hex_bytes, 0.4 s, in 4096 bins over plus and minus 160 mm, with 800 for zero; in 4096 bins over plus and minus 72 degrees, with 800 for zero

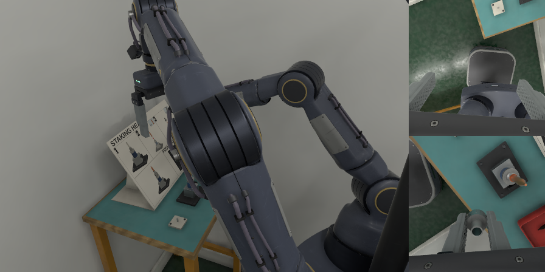R -13 563 848, 0 100 0, -58 0 82, 25. L -93 272 578, 0 100 0, 74 0 67, 110. Base. Camera 736, -2 47 88, 100 5 0

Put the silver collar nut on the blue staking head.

9009FF7788067F6350D368047FE802800800800000800800800
